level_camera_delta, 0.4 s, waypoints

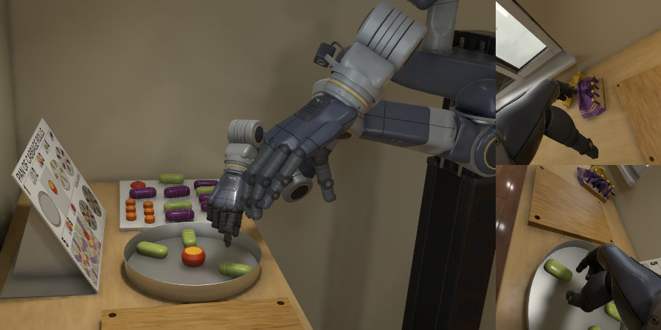R -3 591 1234, -1 100 0, -29 0 -96, 23, tips 15 20 124, 15 73 125, 6 43 74, -10 40 66, -21 39 59. L 70 289 723, 0 100 0, 91 0 42, 96, tips 15 12 123, 21 -106 124, 4 -106 125, -13 -107 122, -28 -104 102. Base. Camera 675, 2 32 95, 100 -5 0

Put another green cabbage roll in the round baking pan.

R427506640500468499499t500500500i500500500m500500500r500500500l500500500 L500500501 B500500500
